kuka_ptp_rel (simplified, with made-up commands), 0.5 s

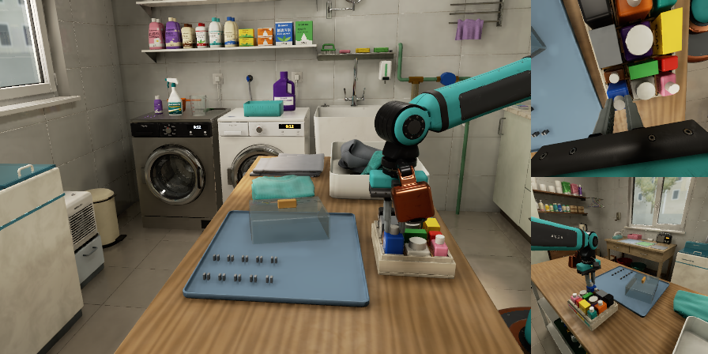R joints -31 -5 109 0 76 -67, 523 275 920, 0 0 -100, -99 -13 0, 19. Base. Camera 541 1150 1293, 28 -91 -29, -96 -29 -3

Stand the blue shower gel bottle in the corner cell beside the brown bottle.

PTP_REL {A1 -0.07, A2 0.10, A3 0.42, A4 0.00, A5 -0.52, A6 0.07}
GRIP(9.1)
